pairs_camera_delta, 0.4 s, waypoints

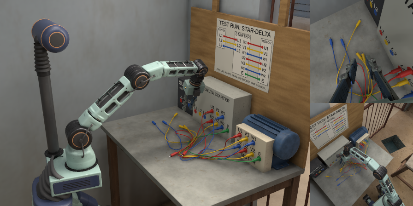R 180 20 2038, -14 69 71, 94 -14 31, 29. Base. Camera 949, -1 -92 -38

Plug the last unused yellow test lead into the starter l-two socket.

position x=-23 y=+61 z=+49 rotation rx=+4.2 ry=-22.1 rz=-6.5 | base forward=+0 left=+0 turn_left=+0.0
